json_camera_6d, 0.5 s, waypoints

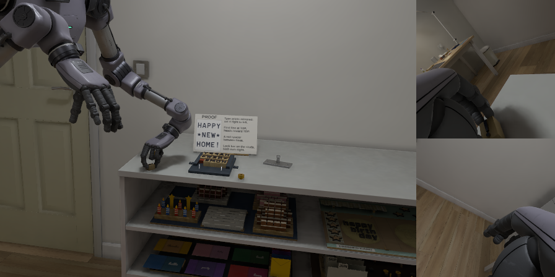R -249 -37 922, -3 97 26, 91 14 -40, 96, tips 15 -12 123, 26 105 124, 5 106 125, -16 106 122, -40 102 103. L -227 102 1656, -20 97 11, 70 7 71, 29, tips 15 -25 124, 22 -69 126, 5 -69 125, -11 -40 66, -27 -38 59. Base. Camera 558, 4 -96 -26
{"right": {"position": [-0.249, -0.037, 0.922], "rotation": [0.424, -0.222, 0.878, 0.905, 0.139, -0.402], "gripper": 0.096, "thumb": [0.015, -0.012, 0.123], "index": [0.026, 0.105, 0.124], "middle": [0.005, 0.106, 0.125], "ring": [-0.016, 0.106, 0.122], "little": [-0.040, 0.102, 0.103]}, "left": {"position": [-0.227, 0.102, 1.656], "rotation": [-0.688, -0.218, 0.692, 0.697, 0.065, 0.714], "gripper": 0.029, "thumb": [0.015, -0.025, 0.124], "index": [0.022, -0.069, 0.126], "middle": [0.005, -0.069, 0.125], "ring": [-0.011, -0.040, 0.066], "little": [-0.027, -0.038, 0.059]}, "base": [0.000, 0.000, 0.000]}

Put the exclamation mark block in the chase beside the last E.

{"right": {"position": [-0.249, -0.037, 0.922], "rotation": [0.424, -0.222, 0.878, 0.905, 0.139, -0.402], "gripper": 0.096, "thumb": [0.015, -0.012, 0.123], "index": [0.026, 0.105, 0.124], "middle": [0.005, 0.106, 0.125], "ring": [-0.016, 0.106, 0.122], "little": [-0.040, 0.102, 0.103]}, "left": {"position": [-0.226, 0.078, 1.649], "rotation": [-0.689, -0.218, 0.692, 0.697, 0.066, 0.714], "gripper": 0.013, "thumb": [0.016, -0.033, 0.122], "index": [0.022, -0.063, 0.124], "middle": [0.005, -0.065, 0.124], "ring": [-0.011, -0.040, 0.060], "little": [-0.027, -0.038, 0.055]}, "base": [0.000, 0.000, 0.000]}
